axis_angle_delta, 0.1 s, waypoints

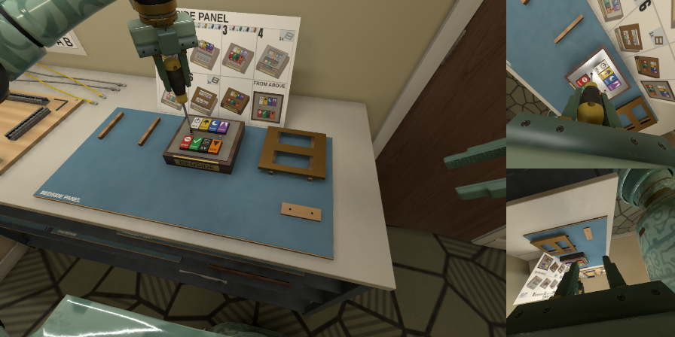R 397 -236 221, 0 71 -71, -100 -1 -1, 44. L 560 271 208, -1 1 -100, 64 -77 -2, 33. Base. Head 12 52. Camera 157 15 473, 60 13 -79, 21 -98 0

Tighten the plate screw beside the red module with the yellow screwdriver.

right position: 0.0 0.0 0.0; rotation: -0.05 -0.17 0.98 0.4
left position: 0.1 0.0 -0.3; rotation: -0.01 0.01 -1.00 40.9; gripper: 2.0
base: 0.0 0.0 0.0
head: -0.3 0.0
